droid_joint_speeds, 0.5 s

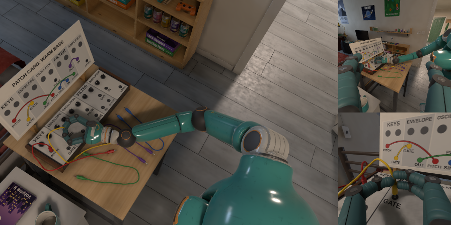R joints 37 37 -40 86 130 27 5, 665 -179 89, 98 21 -4, 21 -98 3, 0, tips 0 -9 127, 12 5 130, -12 10 131. L joints 16 37 34 132 -62 78 -120, 326 207 350, 28 -96 -7, -96 -28 -2, 126, tips 0 75 145, 12 -74 147, -12 -74 147. Torso joints 474. Base. Camera 286 175 1071, 3 -51 -86, -93 -33 15

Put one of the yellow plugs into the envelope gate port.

[-0.02, -0.04, 0.02, -0.05, -0.08, -0.03, 0.05, 1.00, 0.000, 0.000, 0.000, 0.000, 0.000, 0.000, 0.000, 0.000, 0.000, 0.00, 0.00, 0.00, 0.00, 0.00, 0.00, 0.00, 0.00, 0.000, 0.000, 0.000, 0.000, 0.000, 0.000, 0.000, 0.000, 0.000, 0.000, 0.000, 0.000, 0.000]
